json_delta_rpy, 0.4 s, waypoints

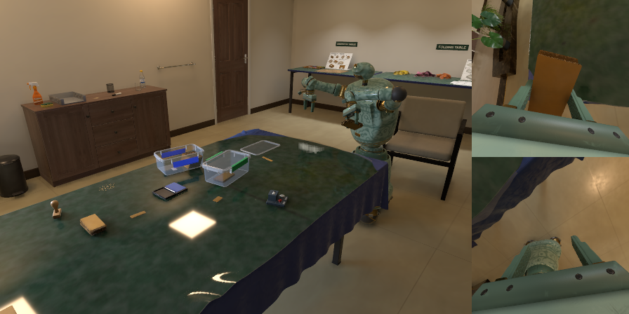R 520 -170 183, 0 0 -100, 7 -100 0, 80. L 523 342 200, 35 60 -72, 18 -80 -57, 64. Base. Camera 1912 1963 800, -32 -87 -38, -94 35 -1

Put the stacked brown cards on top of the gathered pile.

{"right": {"position": {"x": 0.7, "y": 0.0, "z": -0.5}}, "left": {"position": {"x": 0.5, "y": 0.1, "z": -0.4}, "grip": 0.52}, "base": {"forward": 3.7, "left": -12.2, "turn_left": 0.8}}
